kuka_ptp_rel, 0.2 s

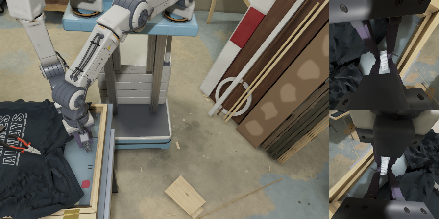R joints 14 58 125 140 49 -3, 740 -176 25, 63 35 -69, 48 -88 0, 20. L joints -35 78 43 1 60 -116, 763 -163 18, -1 -1 -100, -48 88 0, 24. Torso joints 809. Camera 1173 7 702, -63 13 -77, 9 99 10

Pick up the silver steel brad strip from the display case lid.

R: GRIP(18.5)
L: GRIP(23.8)
